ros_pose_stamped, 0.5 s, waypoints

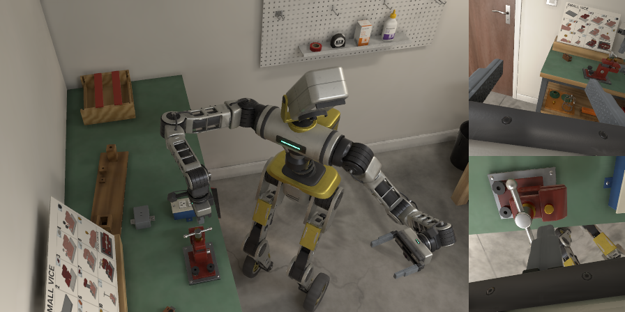R 475 -135 186, 0 0 -100, -59 -81 0, 0. L 326 445 250, 82 -57 -7, -58 -81 -4, 110. Base. Camera 1241 494 1497, -59 -38 -71, -55 84 0
right_pose: {position: {x: 0.4753, y: -0.1351, z: 0.1860}, orientation: {x: 0.950, y: -0.311, z: 0.000, w: 0.000}}
right_gripper: {position: 0.0000}
left_pose: {position: {x: 0.3261, y: 0.4452, z: 0.2502}, orientation: {x: 0.692, y: -0.237, z: 0.655, w: 0.191}}
left_gripper: {position: 0.1100}
base: {forward: 0.0000, left: 0.0000, turn_left: 0.000}

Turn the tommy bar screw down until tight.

right_pose: {position: {x: 0.4746, y: -0.1356, z: 0.1670}, orientation: {x: 0.950, y: -0.311, z: 0.002, w: 0.000}}
left_pose: {position: {x: 0.3264, y: 0.4451, z: 0.2504}, orientation: {x: 0.692, y: -0.237, z: 0.655, w: 0.191}}
